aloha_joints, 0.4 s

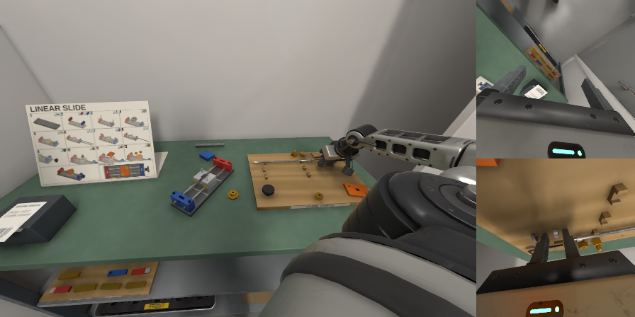R joints 93 121 -108 97 -105 46 -158, 242 -682 38, 39 -32 -87, 63 77 0, 27. L joints -35 134 52 96 125 -94 38, 420 262 301, 0 0 -100, 0 100 0, 110. Torso joints 435. Base. Head -43 36. Camera 104 -60 444, 59 -55 -59, -68 -73 0
[-0.608, 2.336, 0.912, 1.669, 2.188, -1.632, 0.667, 1.00, 1.619, 2.108, -1.884, 1.693, -1.828, 0.808, -2.760, 0.25, 0.435, 0.000, 0.000, 0.000, -0.749, 0.628]

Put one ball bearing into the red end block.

[-0.608, 2.337, 0.912, 1.669, 2.188, -1.632, 0.667, 1.00, 1.618, 2.105, -1.888, 1.693, -1.835, 0.804, -2.744, 0.00, 0.435, 0.000, 0.000, 0.000, -0.749, 0.628]
